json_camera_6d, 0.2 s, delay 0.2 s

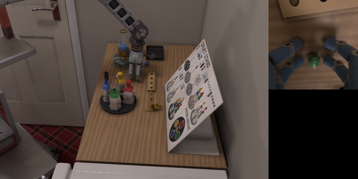R 6 -77 1389, -5 78 63, -17 61 -77, 37, tips 18 -27 146, 18 26 147, -18 26 146, -18 -26 147. Base. Camera 827, 0 -78 -62
{"arm": {"position": [0.006, -0.077, 1.389], "rotation": [0.984, 0.144, -0.106, -0.173, 0.615, -0.770], "gripper": 0.037, "thumb": [0.018, -0.027, 0.146], "index": [0.018, 0.026, 0.147], "middle": [-0.018, 0.026, 0.146], "ring": [-0.018, -0.026, 0.147]}, "base": [0.000, 0.000, 0.000]}

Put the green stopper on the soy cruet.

{"arm": {"position": [0.006, -0.074, 1.391], "rotation": [0.984, 0.144, -0.106, -0.173, 0.615, -0.770], "gripper": 0.037, "thumb": [0.018, -0.026, 0.146], "index": [0.018, 0.026, 0.147], "middle": [-0.018, 0.027, 0.146], "ring": [-0.018, -0.027, 0.147]}, "base": [0.000, 0.000, 0.000]}
